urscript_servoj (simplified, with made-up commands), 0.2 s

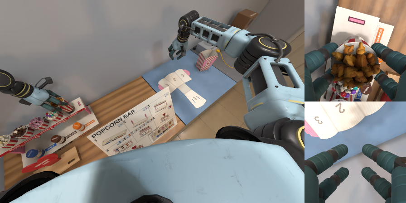R joints 87 39 -91 64 -98 72 122, 648 -289 240, 26 -1 -97, 11 99 2, 17, tips 19 -17 131, 19 17 131, -19 17 131, -19 -17 131. L joints 93 81 -103 101 94 -73 58, 456 399 218, 10 -13 -99, -78 -63 0, 41, tips 19 28 131, 19 -30 131, -19 -30 131, -19 29 131. Torso joints 801. Base. Head -13 62. Camera 117 -14 682, 46 -11 -88, -22 -97 0
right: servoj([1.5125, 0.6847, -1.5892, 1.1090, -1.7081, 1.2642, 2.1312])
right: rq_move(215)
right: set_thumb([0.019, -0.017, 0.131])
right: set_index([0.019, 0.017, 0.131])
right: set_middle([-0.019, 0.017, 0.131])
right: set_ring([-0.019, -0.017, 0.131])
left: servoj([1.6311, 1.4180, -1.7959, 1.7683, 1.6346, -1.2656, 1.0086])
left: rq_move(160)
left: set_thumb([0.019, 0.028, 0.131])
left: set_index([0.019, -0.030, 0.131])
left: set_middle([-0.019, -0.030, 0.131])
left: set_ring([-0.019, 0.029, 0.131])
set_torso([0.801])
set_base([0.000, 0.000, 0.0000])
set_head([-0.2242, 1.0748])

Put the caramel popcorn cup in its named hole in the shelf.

right: servoj([1.5124, 0.6841, -1.5892, 1.1080, -1.7080, 1.2641, 2.1307])
right: rq_move(214)
right: set_thumb([0.019, -0.017, 0.132])
left: servoj([1.5931, 1.4052, -1.8148, 1.7507, 1.6235, -1.2107, 1.0012])
left: rq_move(194)
left: set_thumb([0.019, 0.020, 0.129])
left: set_index([0.019, -0.017, 0.128])
left: set_middle([-0.019, -0.016, 0.128])
left: set_ring([-0.019, 0.017, 0.129])
set_base([0.000, 0.000, -0.0002])
